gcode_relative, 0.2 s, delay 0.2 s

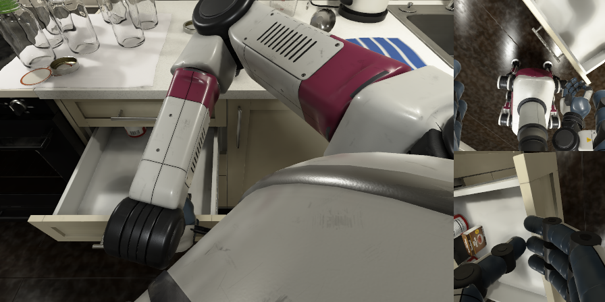R 377 -144 192, 31 -34 -89, -52 72 -46, 0, tips 0 -13 145, 23 4 147, 0 5 147, -23 4 147. L 536 58 524, 0 0 -100, 0 -100 0, 126, tips 0 76 145, 23 -74 147, 0 -74 147, -23 -74 147. Camera 161 -54 678, 45 -45 -77, -71 -71 0

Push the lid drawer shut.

T1 G91 G1 X-5.4 Y7.3 Z-43.7 A-3.1 B-1.9 C1.6 S0.0
T1 M100 (thumb) 0.0 -0.2 -1.3
T1 M100 (index) 0.0 -1.6 -0.5
T1 M100 (middle) 0.0 -1.7 -0.6
T1 M100 (ring) 0.0 -2.0 -0.5
